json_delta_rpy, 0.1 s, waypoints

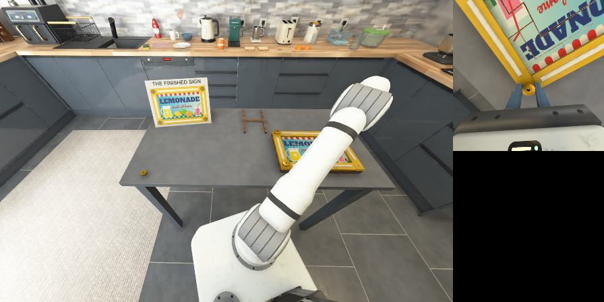R 371 -613 54, 0 0 -100, 71 70 0, 26. Base. Head -18 50. Camera -3 126 595, 61 -20 -77, -31 -95 0

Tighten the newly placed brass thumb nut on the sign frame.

{"arm": {"position": {"x": 0.5, "y": 0.0, "z": 0.4}, "rotation": {"roll": 0.0, "pitch": 0.0, "yaw": -2.5}, "grip": 0.00}, "head": {"pan": 0.9, "tilt": 0.0}}
